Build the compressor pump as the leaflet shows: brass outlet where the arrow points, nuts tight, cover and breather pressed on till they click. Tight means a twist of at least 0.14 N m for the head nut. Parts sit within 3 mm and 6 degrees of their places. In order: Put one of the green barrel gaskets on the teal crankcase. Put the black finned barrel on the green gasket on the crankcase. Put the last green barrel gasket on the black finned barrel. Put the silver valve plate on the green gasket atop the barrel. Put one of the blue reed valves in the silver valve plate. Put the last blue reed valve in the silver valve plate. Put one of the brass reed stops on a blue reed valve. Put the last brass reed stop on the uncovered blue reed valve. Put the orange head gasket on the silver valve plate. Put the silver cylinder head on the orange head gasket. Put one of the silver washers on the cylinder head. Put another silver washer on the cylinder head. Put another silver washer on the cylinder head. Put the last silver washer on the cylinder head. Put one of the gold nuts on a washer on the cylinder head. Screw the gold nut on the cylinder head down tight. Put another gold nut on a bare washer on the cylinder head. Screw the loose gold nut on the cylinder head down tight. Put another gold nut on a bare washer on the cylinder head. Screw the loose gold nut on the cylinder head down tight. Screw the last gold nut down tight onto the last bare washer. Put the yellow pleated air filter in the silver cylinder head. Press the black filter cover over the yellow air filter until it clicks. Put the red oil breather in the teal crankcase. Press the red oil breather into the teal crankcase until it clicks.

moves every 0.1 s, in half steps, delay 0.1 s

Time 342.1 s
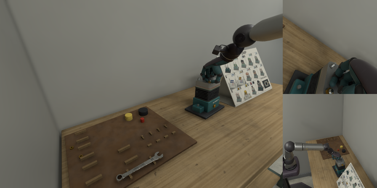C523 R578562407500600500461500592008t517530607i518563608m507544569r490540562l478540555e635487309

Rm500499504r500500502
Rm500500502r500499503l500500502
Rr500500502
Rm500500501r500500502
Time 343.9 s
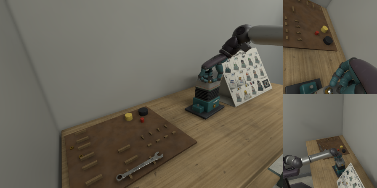C523 R577562408500600501401500513008t517530607i518563608m506543574r490540566l478539559e653518334

R500498498500490500500
R500498498
hold
hold
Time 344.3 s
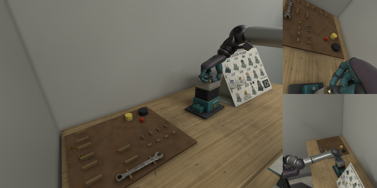C523 R577562408500600500400500500008t517530607i518563608m506543574r490540566l478539559e652520337

Rt501505500i501495500
hold
Ri500495500
Rt500498499i500495500
Rt500502498i501496498
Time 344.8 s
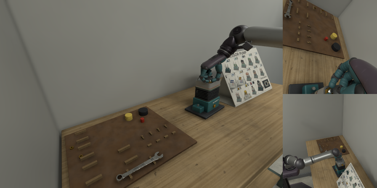C523 R577562408500600500400500500002t518534607i518559608m506543574r490540566l478539559e652520337

Rt502513492i503487491m500500497r500501498l501500498
Rt503522486i505481485r500500497
Rt503524484i505479483m500500497r500500497l501500497
R500498498500506500500t504526483i506477482m500500497r500500497
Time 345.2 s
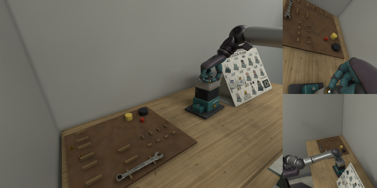C523 R577562408500600500400500500001t518534606i518558608m506543571r490540563l479539557e652520337

R500500498500516500500i506476482m500500497r500500497l501500498e510496490
R500500498500524500500m500500497r500500497l500500498
R500502498500530500500i506476481m500500497r500500497l500500498
R500502498500532500500
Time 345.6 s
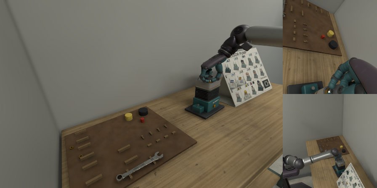C523 R577562407500600500400500509001t517534607i518558609m506543568r490540560l479539555e653520336

R500502498500532500500m500500497r500501497l500501498
R502502498500532500500
R502502498500532500500
R502502500500532500500m500501498r500501499l500501498
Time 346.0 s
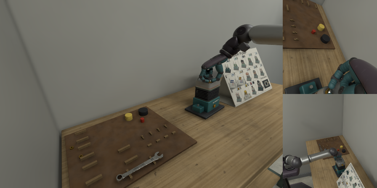C523 R577562407500600500404500529001t516534607i518558609m506543564r490541557l478540552e654514330

R502502498502532500500
R502502498502532500500
R502502498500532500500m500501499r499502499
R502502498500526500500
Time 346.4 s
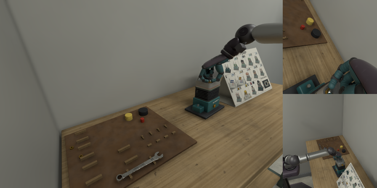C523 R577562407500600500411500546002t516534607i518558609m506545563r490542556l478541551e654508325

hold
hold
hold
hold
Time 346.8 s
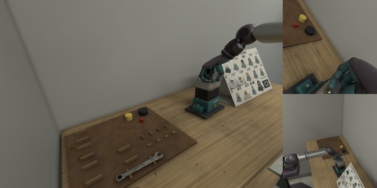C523 R577562407500600500414500552002t516534607i518558609m506545562r490543556l478541551e653506324

Rt503514492i503486491
Rt499500500i500499500
Rt500498500i500502500
Rt500495501i500504500
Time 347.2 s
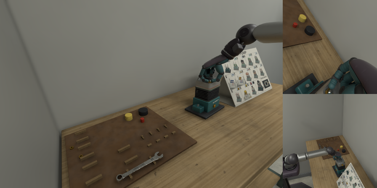C523 R577562407500600500414500552003t516534606i518558609m506545562r490543556l478541551e653506323

Rt500495500i499505500
R500498498t500497500i499504500m500500501
Rt501501500m500499505r500498504l500499504
Rm500499505
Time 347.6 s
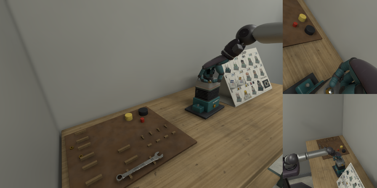C523 R577562408500600500415500552010t516529607i518563609m506545563r490543556l478541551e653506323

Ri500500499m500500506r501497504l500499502
Rm500500506r500499505l501499504
Rm500500505l501499504
Rt501500499m500500502r500501503l501499504
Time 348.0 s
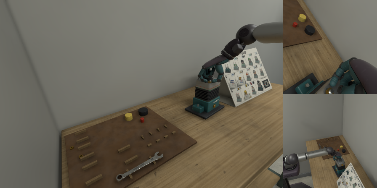C523 R577562408500600500415500552008t517531607i518563608m506544571r490540562l478539556e653506323

Rm500500502r500500502
Rr500500502l500500502
Rl500500501
Rm500500501
Rt500505500i501495500
hold
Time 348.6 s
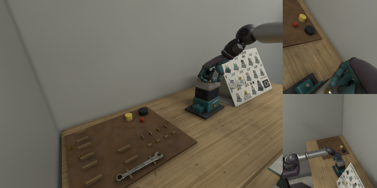C523 R577562408500600500415500552007t518531606i518563608m507544574r490540566l478539560e653506323

Ri501495500
Rt500498500i500495500
Rt500501498i500496498
Rt501512493i502488492m500500498r500500498l501501498
